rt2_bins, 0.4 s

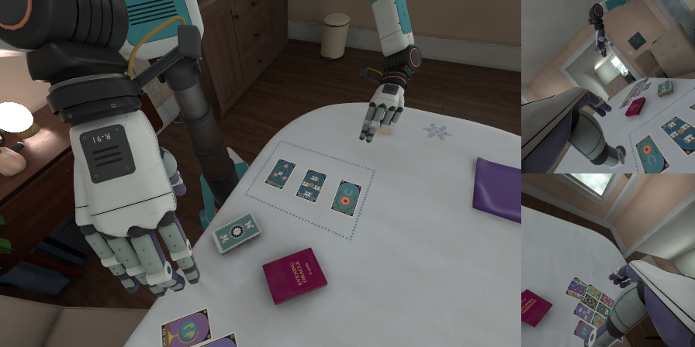R 633 14 414, 0 0 -100, 100 0 0, 93, tips 15 -10 122, 21 103 119, 4 105 123, -13 105 119, -28 101 98. L 391 450 179, 41 -40 -82, -58 58 -57, 65, tips 15 -8 122, 24 -88 123, 6 -87 123, -9 -31 78, -19 -32 70. Camera 773 94 659, -60 8 -80, 27 96 -10

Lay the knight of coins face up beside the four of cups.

1 128 128 128 128 128 128 0 128 128 128 128 128 128 128 128 128 128 128 128 128 128 128 128 128 128 128 128 128 77 128 128 128 128 128 128 128 128 128 128 128 128 128 128 128
